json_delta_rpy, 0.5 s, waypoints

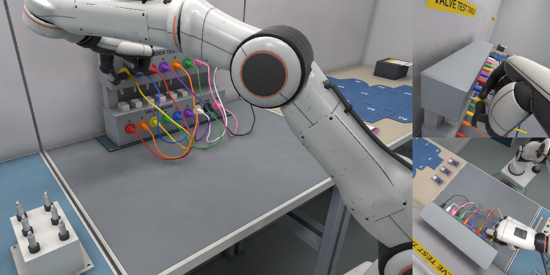R 736 212 1060, 39 -20 -90, 14 -95 27, 0, tips 25 52 155, 26 79 157, 9 64 89, -14 61 80, -31 59 73. Base. Camera -83 460 1312, 77 -45 -45, -50 -87 1

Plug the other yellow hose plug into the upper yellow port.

{"arm": {"position": {"x": 3.9, "y": 0.5, "z": 0.5}, "rotation": {"roll": 0.0, "pitch": -0.1, "yaw": 0.1}, "thumb": {"thumb_x": 0.8, "thumb_y": 4.2, "thumb_z": -1.5}, "index": {"index_x": 1.2, "index_y": -4.5, "index_z": -2.6}, "middle": {"middle_x": 0.1, "middle_y": 0.1, "middle_z": 0.2}, "ring": {"ring_x": -0.2, "ring_y": 0.3, "ring_z": -0.4}, "little": {"little_x": 0.8, "little_y": -0.1, "little_z": -0.5}}, "base": {"forward": -0.3, "left": 0.4, "turn_left": 0.0}}
